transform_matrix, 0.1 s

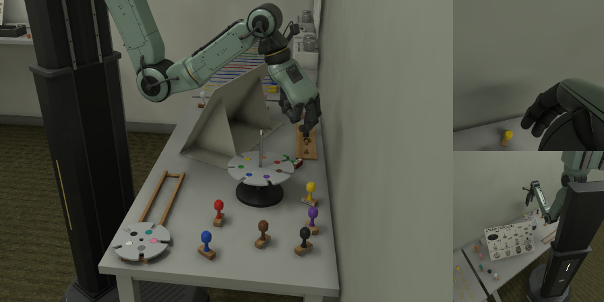R 543 201 261, -24 26 -93, 95 -14 -29, 52, tips 20 21 148, 31 92 150, 8 92 150, -13 48 80. Base. Camera 1084 -722 728, -57 67 -47, 77 64 0
matrix: 0.207 0.947 -0.244 0.543 0.954 -0.141 0.263 0.201 0.215 -0.288 -0.933 0.261; gripper: 0.052; thumb: 0.020 0.021 0.148; index: 0.031 0.092 0.150; middle: 0.008 0.092 0.150; ring: -0.013 0.048 0.080
base: 0.000 0.000 0.000

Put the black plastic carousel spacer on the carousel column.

matrix: 0.208 0.947 -0.244 0.543 0.954 -0.141 0.265 0.201 0.216 -0.288 -0.933 0.261; index: 0.031 0.091 0.150; ring: -0.013 0.048 0.079
base: 0.000 0.000 0.073
